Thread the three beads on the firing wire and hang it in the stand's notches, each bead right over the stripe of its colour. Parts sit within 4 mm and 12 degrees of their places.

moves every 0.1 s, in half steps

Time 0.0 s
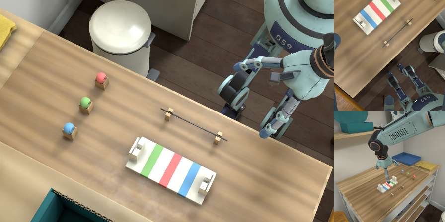C567 R563717353456590500512507599142t500418647i571541647m429541647e609631434

hold
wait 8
R497502499498500501500t500501500i499500500m501500500
R478508493493504505500t500512500i490494500m510494500
R456516485486506508500
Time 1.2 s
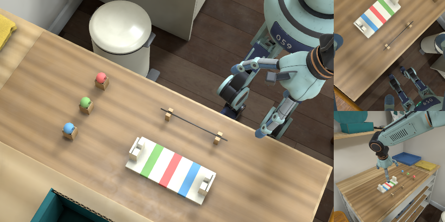C567 R560718352454589497514510598134t500425647i565538647m435538647e609631433

R433526476478508510500t500511499i491495499m509495499
R416534470472510515500t500507499i491495499m509495499
R410540472464508514500t500506500i490495500m510495500
R411544474463504510500t500505500i490494500m510494500
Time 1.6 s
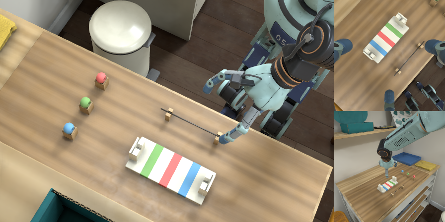C567 R542726346447582482518533593110t500435647i553531647m447531647e606633429

R418548482461502504500t500506500i489494500m511494500
R430552486461500500500t500507500i490494500m510494500
R446558493465498492500t500508500i490494500m510494500
R464558501466496485500t500508500i490494496m510494496
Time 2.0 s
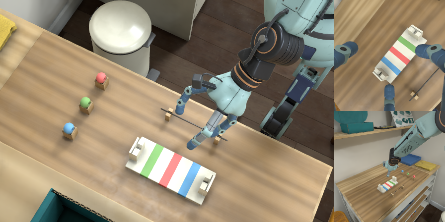C567 R528738343449577461520555581086t500444647i542524647m458524647e600635424

R480556510470494477500t500509500i490494493m510494493
R495554515473494474500t500509500i489494488m511494488
R505548519478496470500t500509499i489494489m511494489
R516550524481494467500t500512493i490494493m510494493
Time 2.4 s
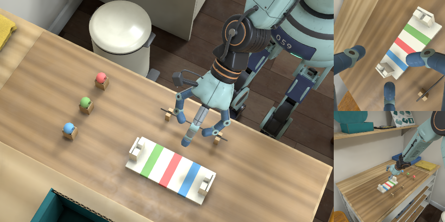C567 R529749346467576445530564571057t500455646i528516634m472516634e593638423

R523546527483494466500t500512490i497498497m503498497
R527540531485496465500t500513488i497498499m503498499
R532532533488498464500t500511492
R536530533491498465500t500508497i497498499m503498499
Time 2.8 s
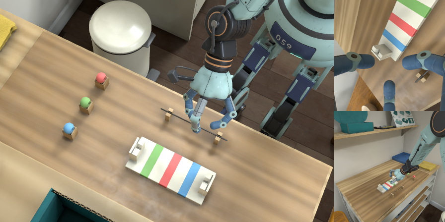C567 R536757352488576436545561565040t500471633i524514633m476514633e587640423

R539526534491498465500t500503502i490494495m510494495
R539520534493498464500t500496502i499500500m501500500
R539516534493498466500t500499498
R535512530495500470500t500502497
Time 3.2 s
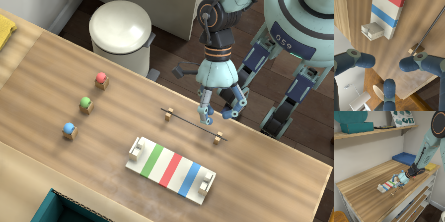C567 R544761359506573432558553562036t500470635i520512631m480512631e582642424

R525506520498500477500
R516504513499498485500
R507502506499498492500
hold
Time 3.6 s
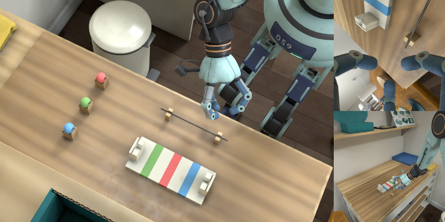C567 R548762362515571431564546561037t500473632i522513632m478513632e580642424

R500500500500500500500
hold
hold
R502532493508500493500
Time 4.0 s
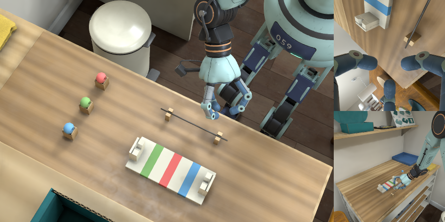C567 R548762362515571431564546561037t500473632i522513632m478513632e580643424

R503562486516498485500
R498570484519498482500
R494562483521498481500
R492552486520500484500
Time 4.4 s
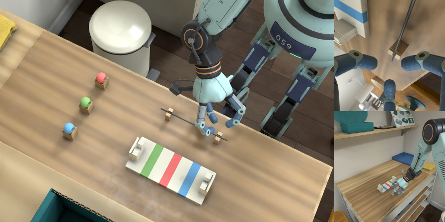C567 R548777359526578443568527568037t500473632i522513632m478513632e571651417

R494544485518500485500
R495532482
R497522480504500499500
R497512480
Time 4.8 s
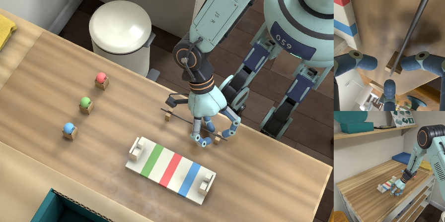C567 R547783355530580448569519569037t500473632i522513632m478513632e566658411

R497508480500500500500
R493504481
R489502483
R488500485497500503500
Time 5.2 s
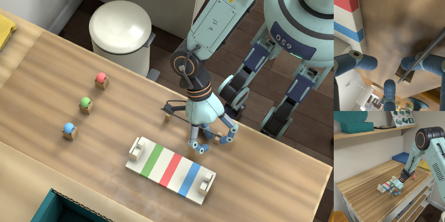C567 R545784351530580447569520569037t500473632i522513632m478513632e565660409

R491498488495500508500
R494494496487500516500
R499492503479500523500
R499494509478500528500
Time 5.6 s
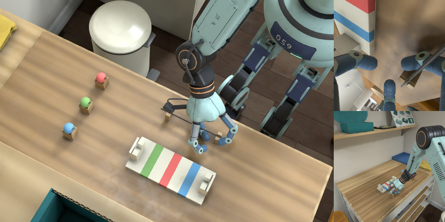C567 R544783350520576439565536567037t500473632i522513632m478513632e566658410

R499494509477502528500
R501494508477502528500
R501496508480502527500
R500496504487500518500
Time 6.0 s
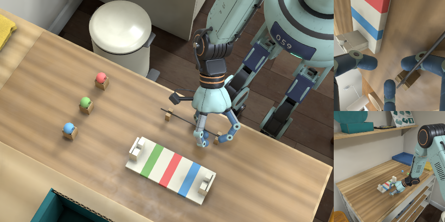C567 R544782352505569428557557559037t500473632i522513632m478513632e567657412

hold
hold
R500502500
hold
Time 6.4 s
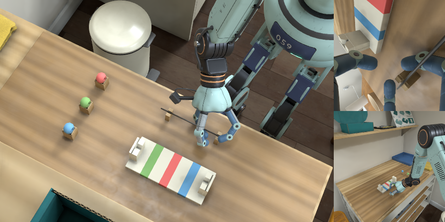C567 R544782351505568427556559558037t500473632i522513632m478513632e567657412

R500500500
R503496501493500509500
R503494503482500520500
R503492503478500526500
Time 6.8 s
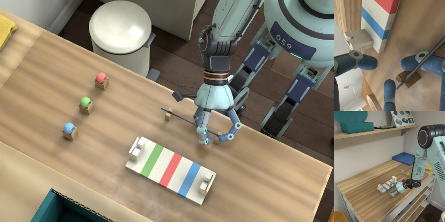C567 R544781352499562422550568553037t500473632i522514632m478513632e566657412

R503488503479500529500
R501476504476502522500
R500466504471502509500
R498460505479500502500
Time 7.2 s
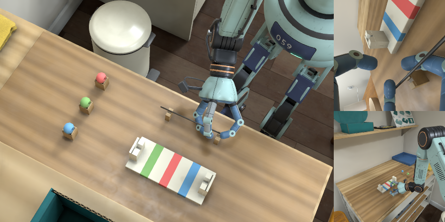C567 R544774352491546412541582539037t500473632i522514632m478513632e564659412

R493458505491500499500
R480452497497500497500
R460446490497500497500
R437456481
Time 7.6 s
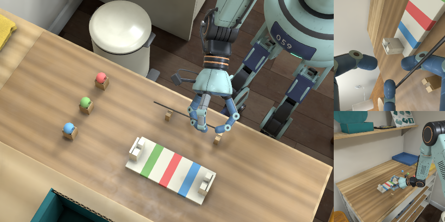C567 R538764351491544410542583536037t500473632i522514632m478513632e567654416

R418472471499500496500
R411488463
R410496461499500498500
R411500463499500498500
